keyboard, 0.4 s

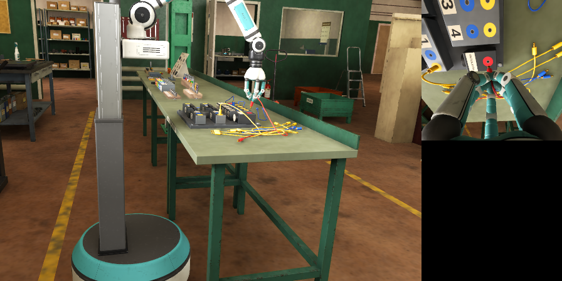R 221 256 1752, 0 100 0, 72 0 -69, 6, tips 0 -12 148, 9 -6 148, 4 8 146, -8 9 149, -9 -3 145. Base. Camera 1259, 1 26 96, 100 -4 0

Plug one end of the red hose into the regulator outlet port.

> a4 f10 w7 x6
